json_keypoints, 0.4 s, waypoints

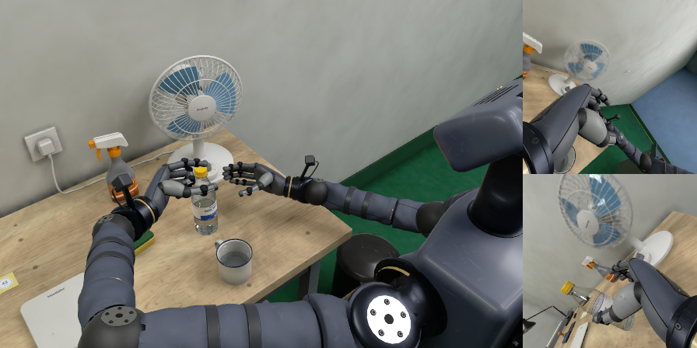R 677 21 981, 21 97 9, 98 -21 0, 86, tips 15 -3 124, 21 98 125, 4 97 125, -12 97 122, -27 97 106. L 533 191 1194, -33 -94 -9, -94 33 0, 40, tips 16 -9 124, 15 -84 125, 6 -44 74, -10 -40 66, -21 -39 59. Camera -119 570 1849, 59 -47 -66, -62 -78 0
{"right": {"points": [651.6, -96.3, 970.4, 625.0, 31.8, 980.8, 728.6, 9.5, 980.6], "thumb": [14.9, -3.3, 124.2], "index": [20.8, 97.8, 125.0], "middle": [3.8, 97.4, 125.3], "ring": [-12.0, 97.4, 121.9], "little": [-27.2, 96.9, 106.1]}, "left": {"points": [573.0, 304.1, 1204.5, 504.7, 201.5, 1194.0, 561.5, 181.4, 1193.8], "thumb": [15.6, -8.9, 124.4], "index": [15.2, -84.4, 125.2], "middle": [6.1, -43.8, 74.1], "ring": [-10.3, -40.2, 66.2], "little": [-21.4, -38.7, 59.3]}}

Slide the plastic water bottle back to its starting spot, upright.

{"right": {"points": [651.2, -98.9, 971.2, 624.3, 29.1, 981.6, 728.1, 6.9, 981.5], "thumb": [14.9, -4.2, 124.2], "index": [20.7, 97.9, 124.9], "middle": [4.1, 97.7, 124.8], "ring": [-12.0, 97.6, 121.8], "little": [-27.8, 98.7, 105.0]}, "left": {"points": [573.1, 303.5, 1204.0, 504.9, 200.9, 1193.5, 561.5, 180.8, 1193.3], "thumb": [15.7, -9.1, 124.1], "index": [15.2, -84.2, 125.2], "middle": [6.7, -43.7, 74.1], "ring": [-10.4, -40.9, 64.7], "little": [-21.1, -38.7, 59.3]}}
